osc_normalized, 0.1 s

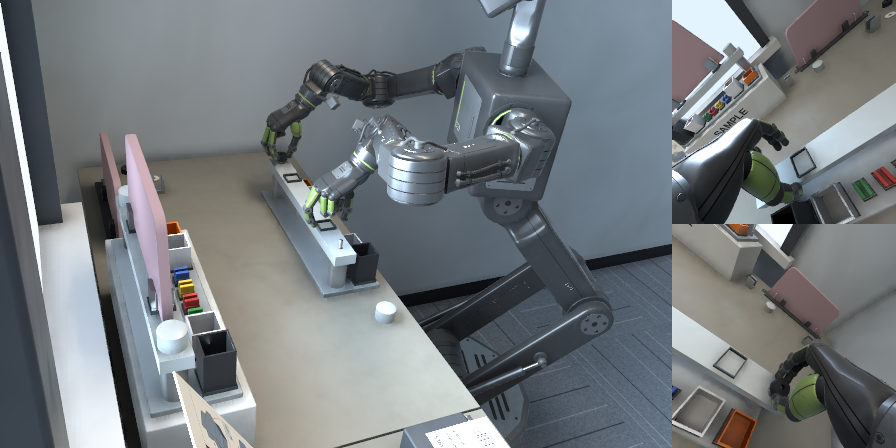R 507 -147 133, 1 0 -100, 94 35 1, 20, tips 15 29 124, 24 62 125, 6 65 125, -10 43 56, -22 41 51. L 398 153 139, -1 0 -100, -94 -33 1, 58, tips 15 -10 125, 23 -83 126, 6 -83 126, -10 -40 66, -22 -39 59. Base. Camera 508 1351 879, -9 -84 -53, -99 4 10

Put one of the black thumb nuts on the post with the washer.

[0.000, 0.000, 0.000, 0.000, 0.000, 0.000, 0.89, 0.000, 0.000, 0.000, 0.000, 0.000, 0.000, 0.000, 0.000, 0.000, 0.000, 0.000, 0.000, 0.000, 0.000, 0.000, 0.000, 0.000, 0.000, 0.000, 0.000, 0.000, -0.20, 0.000, 0.000, 0.000, 0.000, 0.000, 0.000, 0.000, 0.000, 0.000, 0.000, 0.000, 0.000, 0.000, 0.000, 0.000, 0.000, 0.000, 0.000]
